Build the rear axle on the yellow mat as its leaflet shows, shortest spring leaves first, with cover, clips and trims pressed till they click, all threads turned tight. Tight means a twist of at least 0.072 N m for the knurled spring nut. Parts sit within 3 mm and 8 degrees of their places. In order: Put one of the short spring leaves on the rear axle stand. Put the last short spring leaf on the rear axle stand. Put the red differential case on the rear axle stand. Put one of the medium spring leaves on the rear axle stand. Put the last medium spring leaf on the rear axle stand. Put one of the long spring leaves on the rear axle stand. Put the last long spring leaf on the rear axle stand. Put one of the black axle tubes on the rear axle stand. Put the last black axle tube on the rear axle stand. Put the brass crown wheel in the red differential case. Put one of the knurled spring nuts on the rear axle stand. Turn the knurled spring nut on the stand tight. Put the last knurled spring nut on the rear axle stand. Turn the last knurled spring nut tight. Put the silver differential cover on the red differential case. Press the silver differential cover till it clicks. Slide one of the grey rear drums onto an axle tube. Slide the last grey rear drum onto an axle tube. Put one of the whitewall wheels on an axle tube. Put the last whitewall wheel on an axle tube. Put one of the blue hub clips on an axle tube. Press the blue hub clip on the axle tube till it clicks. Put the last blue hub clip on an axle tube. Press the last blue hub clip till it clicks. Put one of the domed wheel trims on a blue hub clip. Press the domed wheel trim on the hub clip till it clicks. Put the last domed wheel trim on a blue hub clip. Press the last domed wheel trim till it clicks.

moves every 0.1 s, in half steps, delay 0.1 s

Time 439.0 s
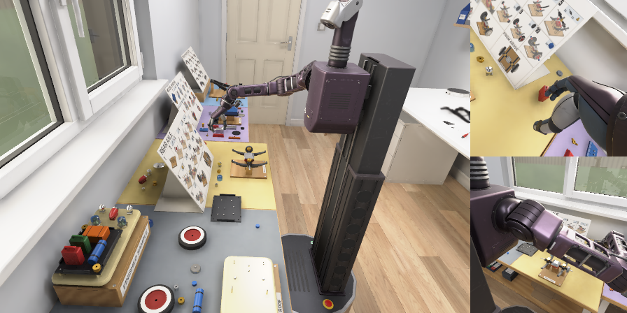C529 R480650585512599497409510461050t512508605i520570605m505571605r491534555l482533550e561598602

R476498494513480495500
R491498496506492496500
R501498498503498499500
hold
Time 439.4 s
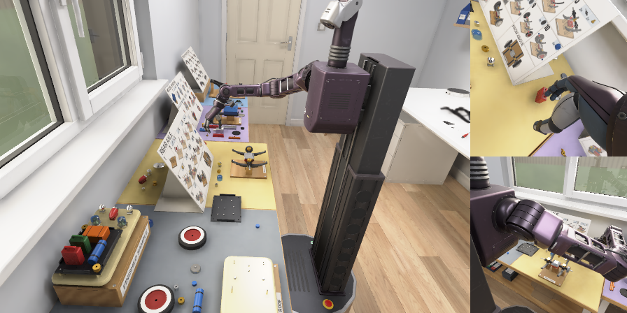C529 R477650585514599504413515453050t512508605i520570605m505571605r491534555l482533550e556599600

hold
R501500498
hold
B507500500
B519500500
